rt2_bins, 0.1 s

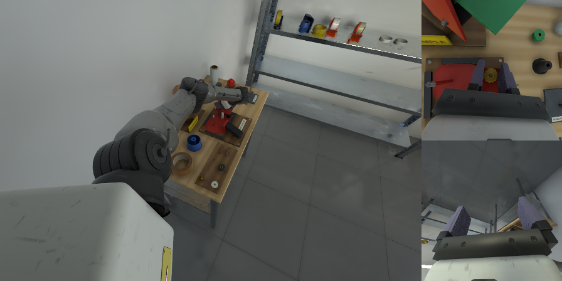R 597 -165 423, 7 9 -99, -98 -16 -8, 94. L 268 822 100, -57 47 -67, 64 77 0, 29. Base. Head 86 54. Camera 165 72 788, 4 58 -81, 100 -7 0

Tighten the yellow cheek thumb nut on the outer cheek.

0 128 128 128 128 128 128 0 128 129 128 128 128 94 255 128 128 128 128 128
